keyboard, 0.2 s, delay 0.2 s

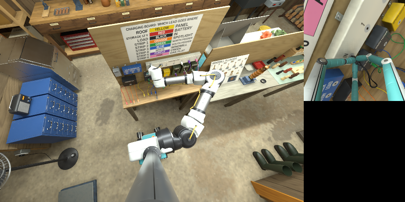R -18 799 653, -16 70 69, 16 71 -69, 4, tips 0 -3 196, 9 6 198, -9 8 198. Base. Camera 1048, 0 93 38, 100 0 0

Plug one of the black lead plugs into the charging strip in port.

> a1 w3 z34 thumb 0 -1 1 middle 1 1 0
